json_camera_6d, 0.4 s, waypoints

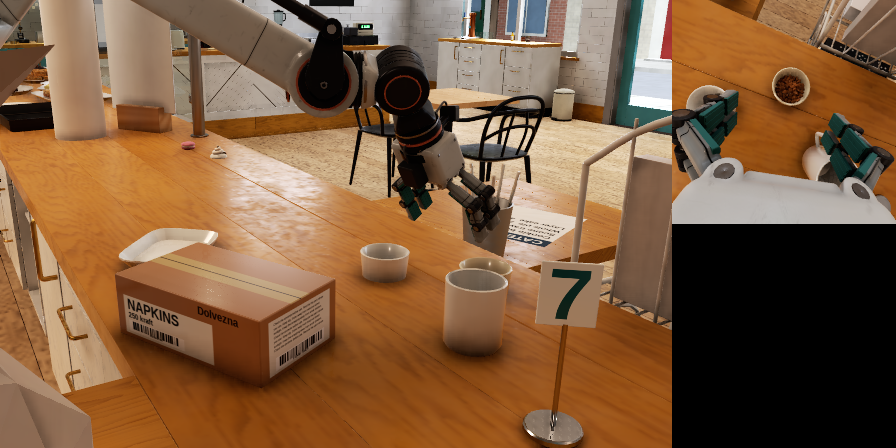R 178 -4 1022, 38 73 57, 64 25 -73, 120. Camera 1362, 1 -95 -31
{"arm": {"position": [0.178, -0.004, 1.022], "rotation": [0.672, -0.640, 0.371, 0.638, 0.247, -0.729], "gripper": 0.120}}

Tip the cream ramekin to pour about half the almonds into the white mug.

{"arm": {"position": [0.210, 0.026, 1.045], "rotation": [0.657, -0.667, 0.350, 0.638, 0.245, -0.730], "gripper": 0.120}}
